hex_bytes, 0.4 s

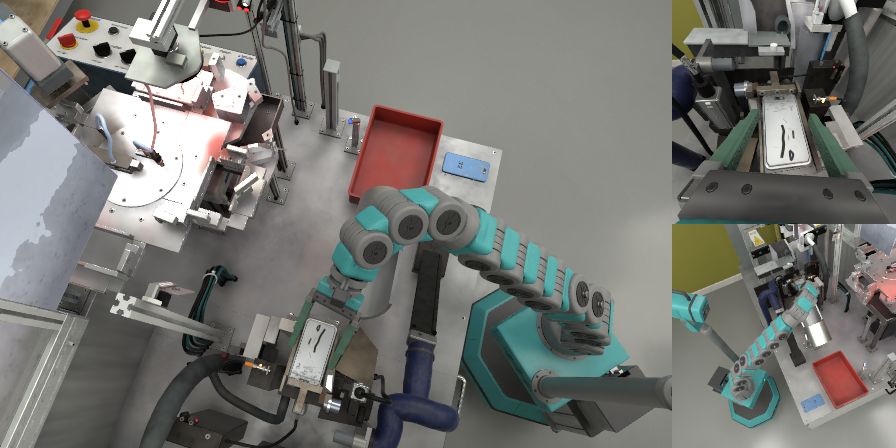R -43 909 43, -40 51 -76, -88 1 47, 73. Camera 1215, 0 95 30, 100 0 0

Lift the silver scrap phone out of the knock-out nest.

7DF7FB81D8338297D2169
